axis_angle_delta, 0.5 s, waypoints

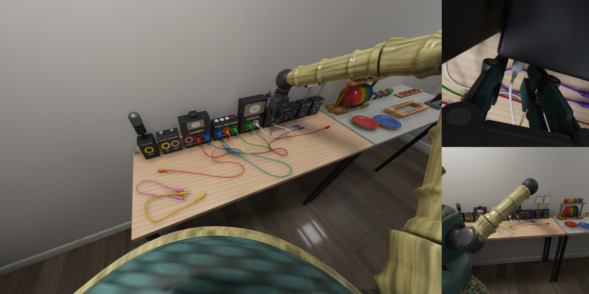R 850 -236 916, 2 1 -100, 44 -90 0, 28. Base. Head 5 46. Camera 130 5 1414, 70 6 -72, 8 -100 0

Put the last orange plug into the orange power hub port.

position: -0.4 -0.1 1.7
base: 0.0 0.0 0.0
